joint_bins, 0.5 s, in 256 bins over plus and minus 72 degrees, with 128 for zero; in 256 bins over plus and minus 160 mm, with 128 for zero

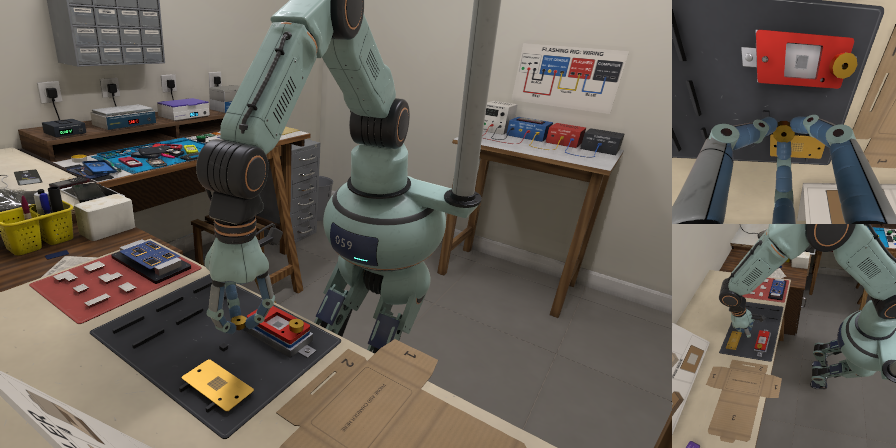R joints -10 36 90 -2 45 -53, 524 99 69, 0 0 -100, 43 90 0, 19, tips 0 -18 146, 15 8 146, -16 9 146. Torso joints 255. Base. Camera 929 559 514, -75 -52 -41, -59 80 6

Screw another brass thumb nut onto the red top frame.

128 123 138 127 123 91 8 128 128 128 128 128 128 128 128 128 128 128 128 128
